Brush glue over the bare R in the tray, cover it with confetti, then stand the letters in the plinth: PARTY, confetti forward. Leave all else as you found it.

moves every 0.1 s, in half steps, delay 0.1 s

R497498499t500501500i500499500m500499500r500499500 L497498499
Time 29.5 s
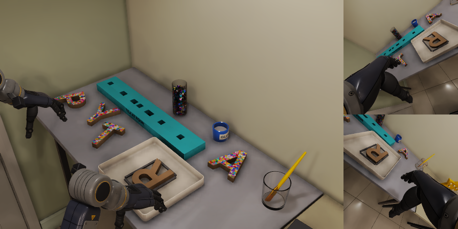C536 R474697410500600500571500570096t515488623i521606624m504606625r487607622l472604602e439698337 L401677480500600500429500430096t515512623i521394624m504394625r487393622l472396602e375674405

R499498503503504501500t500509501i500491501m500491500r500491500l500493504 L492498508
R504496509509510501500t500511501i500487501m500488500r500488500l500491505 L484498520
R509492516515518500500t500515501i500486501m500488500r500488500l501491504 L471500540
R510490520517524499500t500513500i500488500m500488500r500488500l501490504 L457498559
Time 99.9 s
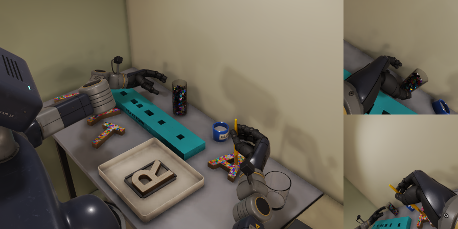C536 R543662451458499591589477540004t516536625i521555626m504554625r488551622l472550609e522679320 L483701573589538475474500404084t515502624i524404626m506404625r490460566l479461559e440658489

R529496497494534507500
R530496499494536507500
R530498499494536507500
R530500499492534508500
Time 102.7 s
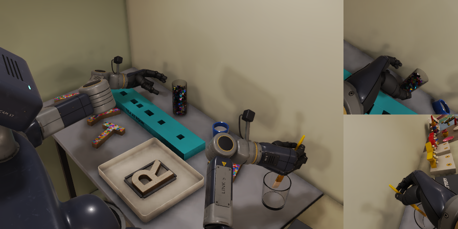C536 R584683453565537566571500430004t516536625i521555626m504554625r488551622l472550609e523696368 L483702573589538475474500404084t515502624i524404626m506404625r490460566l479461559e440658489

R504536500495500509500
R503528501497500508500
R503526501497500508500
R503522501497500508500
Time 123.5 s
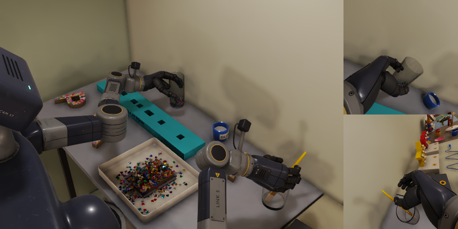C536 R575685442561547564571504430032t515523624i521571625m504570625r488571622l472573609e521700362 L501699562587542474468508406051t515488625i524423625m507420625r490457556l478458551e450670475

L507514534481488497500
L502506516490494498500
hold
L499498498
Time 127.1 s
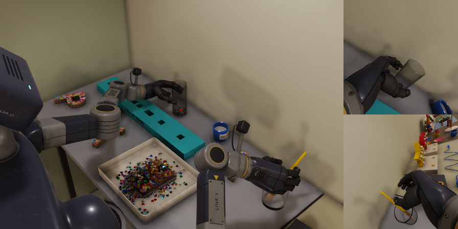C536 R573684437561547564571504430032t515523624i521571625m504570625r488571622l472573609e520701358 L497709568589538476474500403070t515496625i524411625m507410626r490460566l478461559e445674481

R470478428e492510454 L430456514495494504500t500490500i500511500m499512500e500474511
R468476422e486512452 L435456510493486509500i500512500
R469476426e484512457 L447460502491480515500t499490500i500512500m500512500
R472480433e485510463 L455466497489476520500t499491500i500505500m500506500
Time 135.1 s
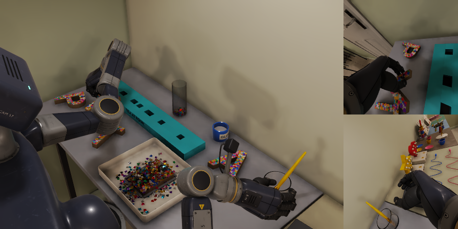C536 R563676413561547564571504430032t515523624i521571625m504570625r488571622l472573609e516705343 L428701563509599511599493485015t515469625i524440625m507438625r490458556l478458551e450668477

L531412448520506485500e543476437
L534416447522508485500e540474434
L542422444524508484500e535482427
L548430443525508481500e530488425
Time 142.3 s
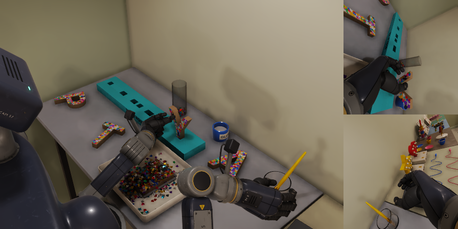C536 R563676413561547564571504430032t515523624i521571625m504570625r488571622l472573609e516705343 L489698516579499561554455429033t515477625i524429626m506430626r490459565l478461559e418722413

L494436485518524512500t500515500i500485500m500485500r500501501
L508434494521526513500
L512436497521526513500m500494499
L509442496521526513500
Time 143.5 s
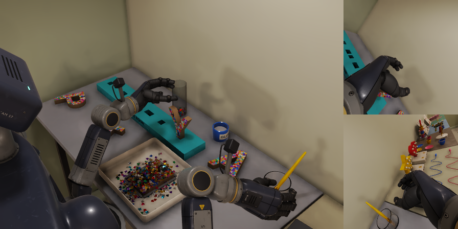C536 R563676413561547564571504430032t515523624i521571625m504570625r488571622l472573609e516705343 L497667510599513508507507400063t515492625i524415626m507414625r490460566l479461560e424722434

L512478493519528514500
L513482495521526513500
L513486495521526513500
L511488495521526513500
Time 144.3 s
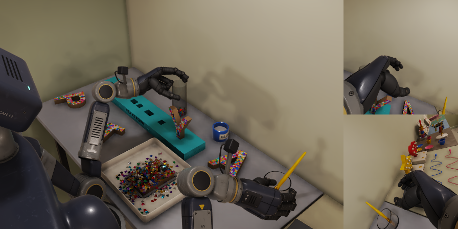C536 R563676413561547564571504430032t515523624i521571625m504570625r488571622l472573609e516705343 L504662507590537476463533413063t515492625i524415626m507414625r490460566l479461560e432715452

L513498495521528513500
L513500495521526513500
L514500492521526513500
L514502492519526514500
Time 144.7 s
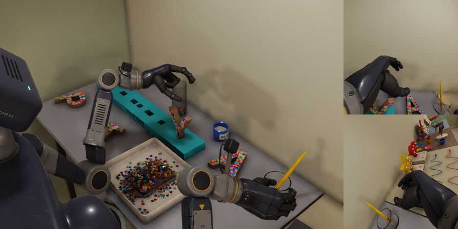C536 R563676413561547564571504430032t515523624i521571625m504570625r488571622l472573609e516705343 L507663505579551465442540429063t515492625i524415626m507414625r490460566l479461560e434710460

L515504494519526514500
L514506492521526513500
L514508492521526513500
L514510492521526513500
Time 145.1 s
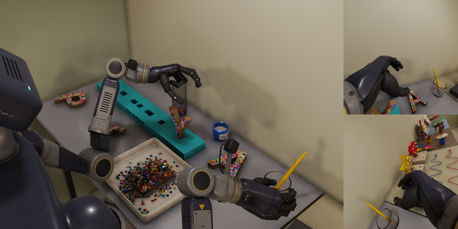C536 R563676413561547564571504430032t515523624i521571625m504570625r488571622l472573609e516705343 L510665503564565459425542449063t515492625i524415626m507414625r490460566l479461560e436703468

L514512492521526513500
L514516492519524514500
L514520492519524514500
L516524491521526515500
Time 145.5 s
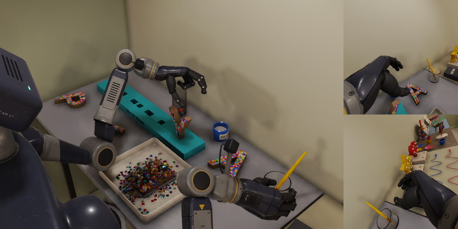C536 R563676413561547564571504430032t515523624i521571625m504570625r488571622l472573609e516705343 L513669501548577459413540472063t515492625i524415626m507414625r490460566l479461560e438698473

L515528489521526515500
L515532489521526513500
L516536491519526514500
L516540491519526514500
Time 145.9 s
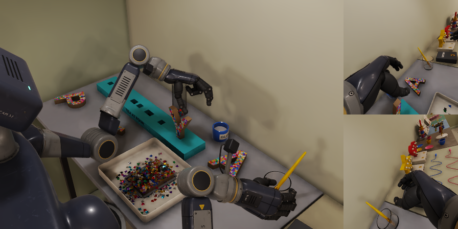C536 R563676413561547564571504430032t515523624i521571625m504570625r488571622l472573609e516705343 L517677499531588464405532496063t515492625i524415626m507414625r490460566l479461560e439692476

L515544489521526513500
L514548488521526513500
L514552488521526513500
L515560489521526513500
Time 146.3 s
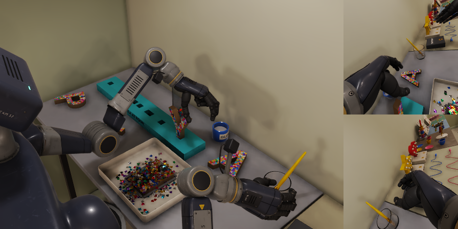C536 R563676413561547564571504430032t515523624i521571625m504570625r488571622l472573609e516705343 L520689497514595473404520520063t515492625i524415626m507414625r490460566l479461560e441688478

L515564489521526513500
L514568488521526513500
L514568488518524512500
L510554492515518509500
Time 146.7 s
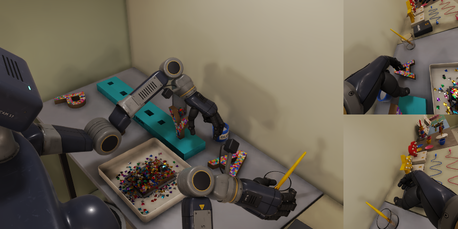C536 R563676413561547564571504430032t515523624i521571625m504570625r488571622l472573609e516705343 L523704496500599487409505541063t515492625i524415626m507414625r490460566l479461560e443686477

L504538494511512506500
L503520497506506504500
hold
hold
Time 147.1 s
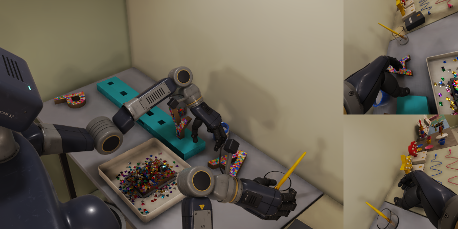C536 R563676413561547564571504430032t515523624i521571625m504570625r488571622l472573609e516705343 L524710495495600492411500547063t515492625i524415626m507414625r490460566l479461560e444684476

hold
L496498500 B502503496
B508512485
B517524469
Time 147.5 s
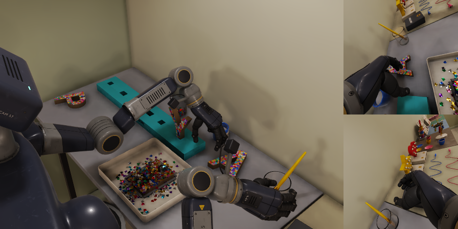C536 R563676411562547563570504428032t515523624i521571625m504570625r488571622l472573609e515705344 L526709495495600492412500548063t515492625i524415626m507414625r490460566l479461560e445685478

B525535455
B530542446
B532545441
B532544442
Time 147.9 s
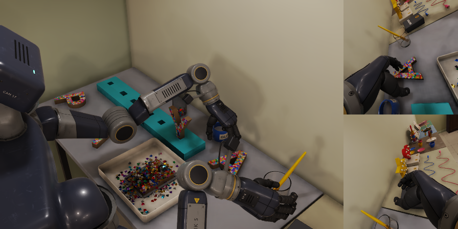C536 R564676410571547552558504418032t515523624i521571625m504570625r488571622l472573609e505705349 L540710498494600492421500561063t515492625i524415626m507414625r490460566l479461560e458684493

B529539448
B522530459
B514519474
B505508490
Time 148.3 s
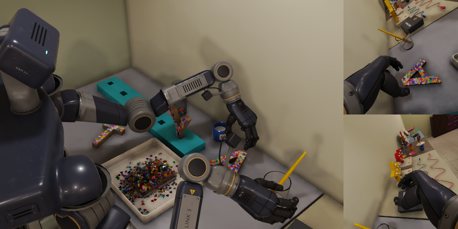C536 R565676407577547543547504412032t515523624i521571625m504570625r488571622l472573609e498705354 L553710498493600493430500571063t515492625i524415626m507414625r490460566l479461560e470685503

hold
hold
hold
hold
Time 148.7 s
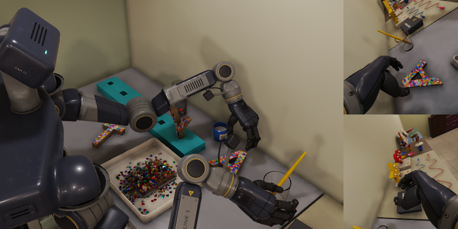C536 R564676406577547543546504412032t515523624i521571625m504570625r488571622l472573609e498705354 L552709496493600494430500571063t515492625i524415626m507414625r490460566l479461560e470685503

hold
hold
hold
hold
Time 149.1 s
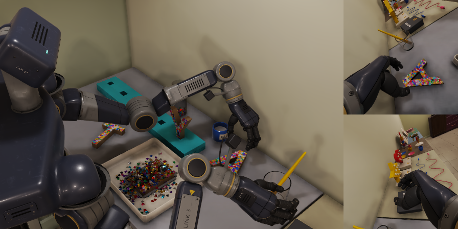C536 R564676406577547543546504412032t515523624i521571625m504570625r488571622l472573609e498705354 L552710497493600494430500571063t515492625i524415626m507414625r490460566l479461560e470685503

hold
L497512499
L497528499
L499546498500502500500
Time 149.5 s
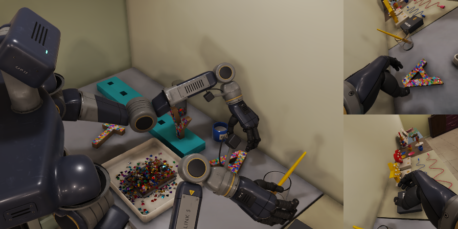C536 R564676406577547543546504412032t515523624i521571625m504570625r488571622l472573609e498705354 L552713496493600493430500571063t515492625i524415626m507414625r490460566l479461560e470686503

L499554498
L497548499
L497536499501502497500
L497528499
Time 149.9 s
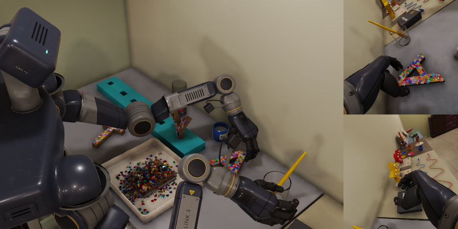C536 R564676406577547543546504412032t515523624i521571625m504570625r488571622l472573609e498705354 L553723496494600494431500572063t515492625i524415626m507414625r490460566l479461560e468690502

L497524499
L497514499
hold
hold
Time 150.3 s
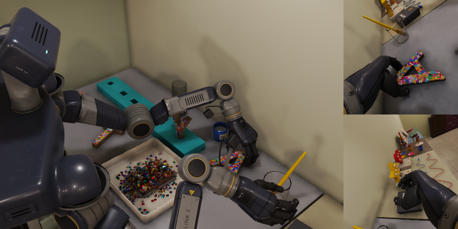C536 R564676406577547543546504412032t515523624i521571625m504570625r488571622l472573609e498705354 L553727496494600494431500572063t515492625i524415626m507414625r490460566l479461560e468691501

L496498502t500497500i500504500m500504501
Lt500496500m500505501
Li500504500m500505500
Lt500496500i500505500m500506500
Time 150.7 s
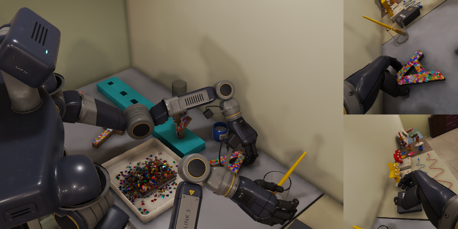C536 R564676406577547543546504412032t515523624i521571625m504570625r488571622l472573609e498705354 L553727496494600494431500572056t515489625i524418626m506419626r490460566l479461560e468691502

Lt500496500i500505500m500506500
Li500505500m500505500
Lt499496500i500505500m500506500
Lt499496500i500506500m500506500
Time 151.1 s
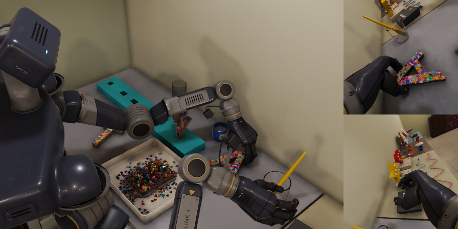C536 R564676406577547543546504412032t515523624i521571625m504570625r488571622l472573609e498705354 L553727496494600494431500572047t515486625i524423626m506425626r490460566l479461560e468691502

Lt500500499i500501500m500506500
Lm500506500
Lm500506500
Lt500496500i500503499m500501499
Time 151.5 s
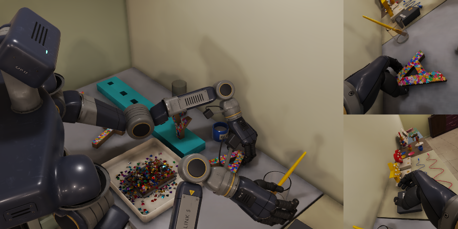C536 R564676406577547543546504412032t515523624i521571625m504570625r488571622l472573609e498705354 L553727496494600494431500572044t515487624i524424626m506432626r490460566l479461560e468691502

Lt500490499i499506499m500502498r500500499l500500498
Lt500484499i499508499m500504498r500500497l500500497
Lt501483498m500507498l501500497
Li499508499r500500497l501499497
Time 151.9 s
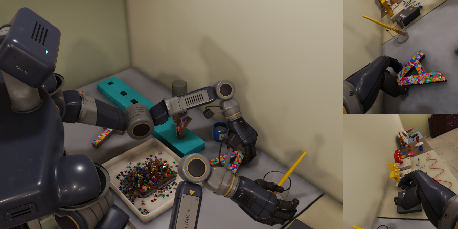C536 R564676406577547543546504412032t515523624i521571625m504570625r488571622l472573609e498705354 L553727496494600494431500572041t515484624i524426626m507431625r490460564l479461557e468691502

Li499509499m499508498r500500497
Ll500500498
Lr500500497l500500498
L498496501
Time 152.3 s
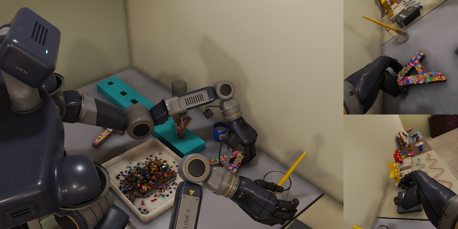C536 R564676406577547543546504412032t515523624i521571625m504570625r488571622l472573609e498705354 L553727496494600494431500572040t515484624i523426626m506432626r490460561l479460555e468691502

L498484501r500499497l500499498
L496470500
L492452501501500497500r500499498l500499498
L487438505502500495500
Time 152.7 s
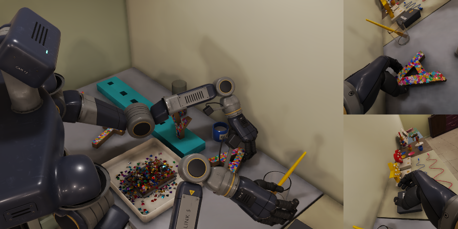C536 R564676406577547543546504412032t515523624i521571625m504570625r488571622l472573609e498705354 L552721496495600494431500572040t515484624i523426626m506432626r490459558l478459553e468690502

L480422510506502489500
L473412513511504485500r500499499l500499499
L470408517512504482500
L469408519513504479500
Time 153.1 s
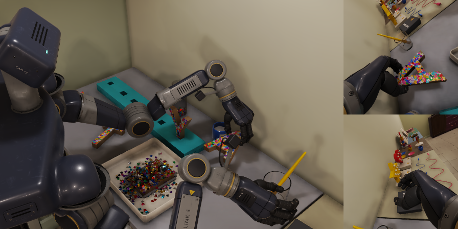C536 R564676406577547543546504412032t515523624i521571625m504570625r488571622l472573609e498705354 L548702499506600502433503574040t515484624i523426626m506432626r490458557l478458551e467691504

L469410524514506477500r499499499
L470414527515506474500
L473422533515506474500
L475434534517506473500
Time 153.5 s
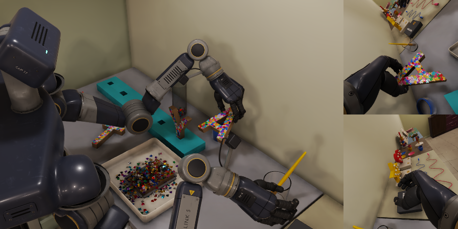C536 R564676406577547543546504412032t515523624i521571625m504570625r488571622l472573609e498705354 L543683506526596513437507577040t515484624i523426626m506432626r489458556l478458551e465690508

L480446534516506472500
L482458535516506472500
L483466537517506473500
L486472538517506473500
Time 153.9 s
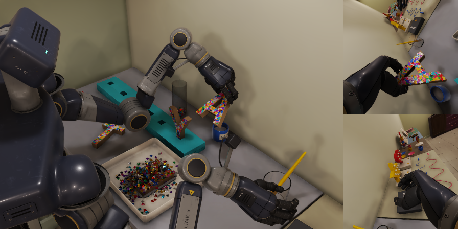C536 R564676406577547543546504412032t515523624i521571625m504570625r488571622l472573609e498705354 L540673514546586523442509581040t515484624i523426626m506432626r489458556l478458551e462692512

L488478540516506472500
L488484540516506472500
L492490534514506477500
L495494524511504485500
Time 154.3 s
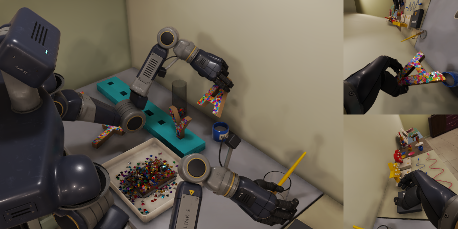C536 R564676406577547543546504412032t515523624i521571625m504570625r488571622l472573609e498705354 L538669523563571530448510585040t515484624i523426626m506432626r489458556l478458551e458696515

L496498512505502491500t500485498r500499500
L497498503
hold
hold
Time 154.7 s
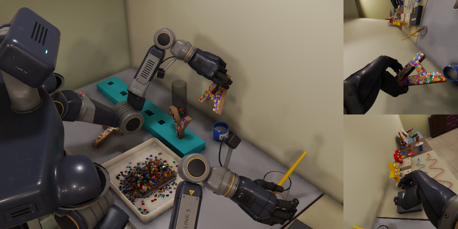C536 R564676406577547543546504412032t515523624i521571625m504570625r488571622l472573609e498705354 L538668524566568531449510585040t514484624i523427626m506432626r490457556l478458551e456697515

hold
hold
hold
L499500498
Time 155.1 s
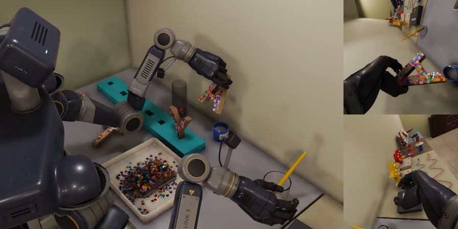C536 R564676406577547543546504412032t515523624i521571625m504570625r488571622l472573609e498705354 L538668524566568531449510585040t514484624i523427626m506432626r490457556l478458551e457697515

hold
hold
hold
B498502502
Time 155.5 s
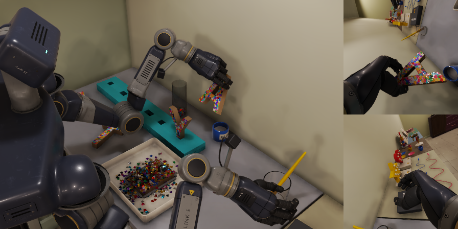C536 R564676406577547543546504412032t515523624i521571625m504570625r488571622l472573609e498705354 L538668524566568531449510585040t514484624i523427626m506432626r490457556l478458551e457697515

B491508508
B481516515
B471524523
B463530529
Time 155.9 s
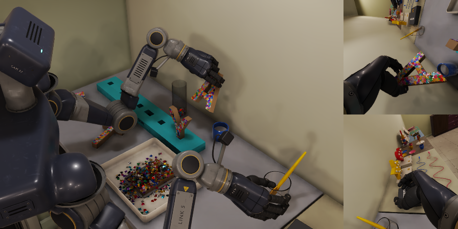C536 R556677415575547546550504414032t515523624i521571625m504570625r488571622l472573609e492705361 L525669532565568534445510583040t514484624i523427626m506432626r490457556l478458551e443697519

B457535534
B453537536
B452538538
B453537537
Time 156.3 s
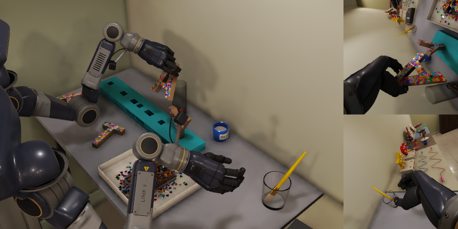C536 R530676437570547554560504420032t515523624i521571625m504570625r488571622l472573609e472705376 L486668550561568541437510577040t514484624i523427626m506432626r490457556l478458551e407697528

B457535535
B462531530
B469525524
Lt502484498i500508498 B478518518
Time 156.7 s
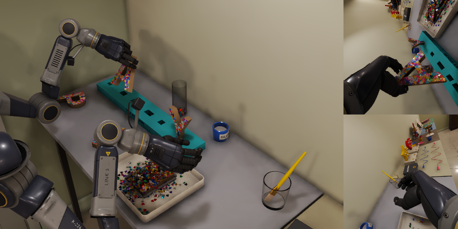C536 R506676454565547560567503426032t515523624i521571625m504570625r488571622l472573609e455705387 L451668561557568547430511570040t514484624i523427626m506432626r490457556l478458551e375697532

B488510510
hold
hold
hold
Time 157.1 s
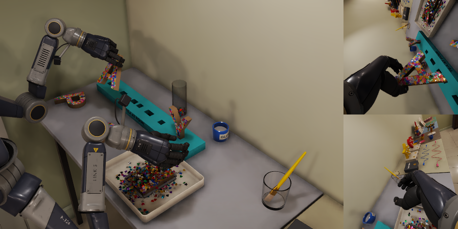C536 R502676456563547561568504427032t515523624i521571625m504570625r488571622l472573609e452705389 L446669563556568548428510569040t514484624i524427625m506432626r490457556l478458551e370697532

hold
hold
hold
hold
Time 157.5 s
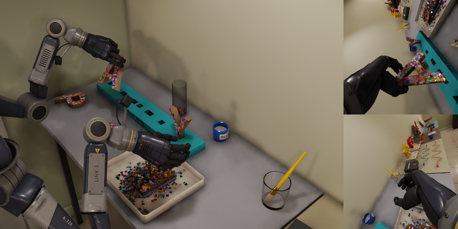C536 R502676456563547562568504427032t515523624i521571625m504570625r488571622l472573609e452705388 L446668563556568548428510569040t514484625i524427625m506432626r490457556l478458551e370697532

hold
hold
hold
L499500507507502495500
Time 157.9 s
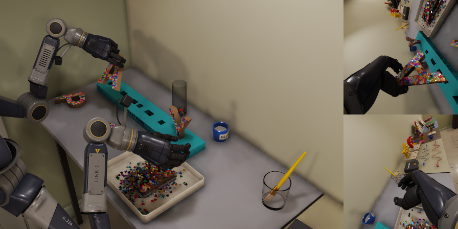C536 R502676456563547562568504427032t515523624i521571625m504570625r488571622l472573609e452705388 L446668563556568548428510569040t514484625i524427625m506432626r490457556l478458551e369697532

L499504520512504488500
L500516530517504482500
L499526539521506478500
L496540547523506477500
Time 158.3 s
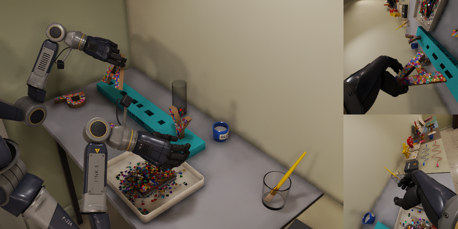C536 R502676456563547562568504427032t515523624i521571625m504570625r488571622l472573609e452705388 L447671569565554553432509573040t514484625i524427625m506432626r490457556l478458551e365703530

L497554551523506477500
L499564550521504478500
L501564545518504482500
L502550532514504488500
